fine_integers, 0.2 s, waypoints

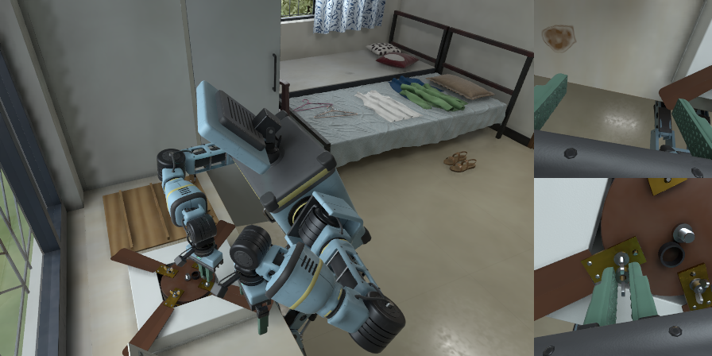R 379 101 121, 1 -2 -100, 55 -84 2, 14. L 334 400 305, 0 0 -100, 0 -100 0, 110. Base. Camera 530 932 1089, -33 -75 -58, -92 40 0
37906,10055,12115,29911,8939,102,1373,33367,39983,30540,31383,-10,-76,11000,0,0,0

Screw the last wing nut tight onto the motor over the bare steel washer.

37940,10094,11745,29940,8901,127,624,33370,39934,30483,31412,6,2,11000,30,-13,0
